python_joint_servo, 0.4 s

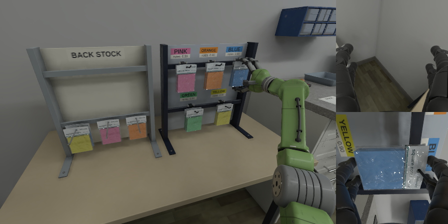R joints 27 55 42 29 71 -60 -25, 832 -405 324, 98 21 0, 0 0 100, 116, tips 18 -66 147, 18 66 147, -18 66 147, -18 -66 147. L joints 58 22 73 94 123 145 -135, 325 586 371, 52 83 -20, 85 -48 21, 126, tips 18 74 147, 18 -74 147, -18 -74 147, -18 74 147. Torso joints 373. Base. Head -5 27. Camera 124 -8 509, 89 -8 -46, -9 -100 0
right.servo_j([0.478, 0.954, 0.731, 0.512, 1.236, -1.048, -0.442])
right.gripper.move(0.116)
right.move_thumb(0.018, -0.066, 0.147)
right.move_index(0.018, 0.066, 0.147)
right.move_middle(-0.018, 0.066, 0.147)
right.move_ring(-0.018, -0.066, 0.147)
left.servo_j([1.015, 0.390, 1.281, 1.638, 2.138, 2.526, -2.361])
left.gripper.move(0.126)
left.move_thumb(0.018, 0.074, 0.147)
left.move_index(0.018, -0.074, 0.147)
left.move_middle(-0.018, -0.074, 0.147)
left.move_ring(-0.018, 0.074, 0.147)
torso.move(0.373)
base.move(0.000, 0.000, 0.000)
head.move(-0.087, 0.472)

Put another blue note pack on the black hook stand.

right.servo_j([0.477, 0.954, 0.732, 0.512, 1.236, -1.048, -0.441])
right.gripper.move(0.126)
right.move_thumb(0.018, -0.071, 0.147)
right.move_index(0.018, 0.071, 0.147)
right.move_middle(-0.018, 0.071, 0.147)
right.move_ring(-0.018, -0.071, 0.147)
head.move(-0.088, 0.474)
